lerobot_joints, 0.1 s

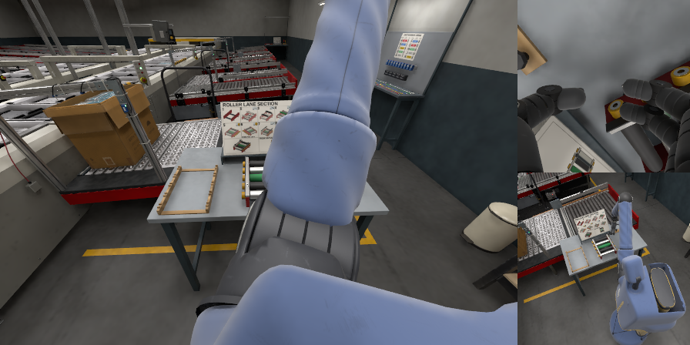R joints 7 132 -88 97 -6 37 13, 103 -1002 111, 7 4 -100, 27 96 6, 39, tips 0 -32 159, 15 30 160, -15 30 160. Torso joints 674. Base. Head -74 37. Camera 75 -94 655, 22 -77 -60, -96 -28 0
{"j1.pos": 7.5, "j2.pos": 132.3, "j3.pos": -88.3, "j4.pos": 96.9, "j5.pos": -5.8, "j6.pos": 37.5, "j7.pos": 13.4, "grip.pos": 26, "thumb_x.pos": 0.0, "thumb_y.pos": -31.7, "thumb_z.pos": 158.5, "index_x.pos": 15.2, "index_y.pos": 30.0, "index_z.pos": 160.3, "middle_x.pos": -15.2, "middle_y.pos": 30.0, "middle_z.pos": 160.4, "t1.pos": 674.4, "forward.pos": 0.0, "left.pos": 0.0, "turn_left.pos": 0.0, "pan.pos": -73.8, "tilt.pos": 36.7}

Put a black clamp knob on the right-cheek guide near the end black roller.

{"j1.pos": 2.4, "j2.pos": 129.4, "j3.pos": -90.4, "j4.pos": 90.0, "j5.pos": 1.1, "j6.pos": 40.6, "j7.pos": -4.3, "grip.pos": 26, "thumb_x.pos": 0.0, "thumb_y.pos": -32.0, "thumb_z.pos": 158.7, "index_x.pos": 15.2, "index_y.pos": 30.1, "index_z.pos": 160.2, "middle_x.pos": -15.2, "middle_y.pos": 30.1, "middle_z.pos": 160.3, "t1.pos": 673.5, "forward.pos": 0.0, "left.pos": 0.0, "turn_left.pos": 0.0, "pan.pos": -73.8, "tilt.pos": 36.7}
